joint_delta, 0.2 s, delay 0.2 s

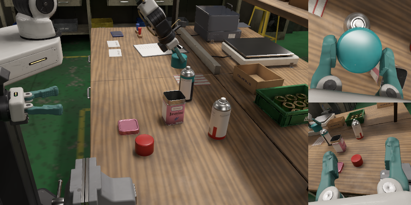R joints 93 106 59 144 1 0 55, 379 -31 300, 55 83 -7, 84 -55 -1, 72. L joints 85 50 38 107 74 -21 86, 364 581 214, 34 44 -83, 79 -61 0, 65. Torso joints 816. Camera 859 -357 624, -46 72 -52, 83 56 3

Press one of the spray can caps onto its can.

R500501499499500501500500 L463555493366680487303491
